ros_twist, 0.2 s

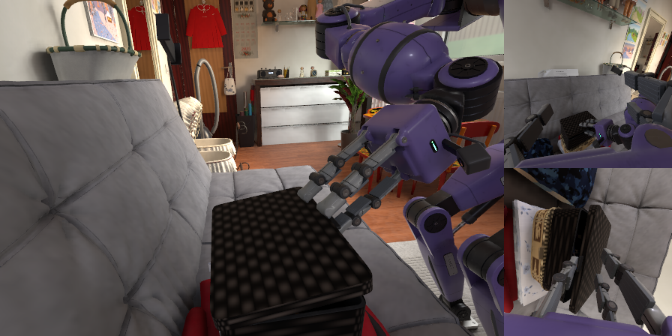R 601 258 294, 80 20 -56, 57 1 82, 41. L 411 411 628, 85 -52 -7, -48 -82 32, 128. Camera 730 552 462, -8 -94 -33, -99 10 -4

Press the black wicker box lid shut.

right_twist: {linear: {x: -0.019, y: 0.000, z: -0.034}, angular: {x: 0.00, y: 0.00, z: 0.00}}
right_gripper: {position: 0.041}
left_twist: {linear: {x: 0.000, y: 0.001, z: 0.000}, angular: {x: 0.00, y: 0.00, z: 0.00}}
left_gripper: {position: 0.128}
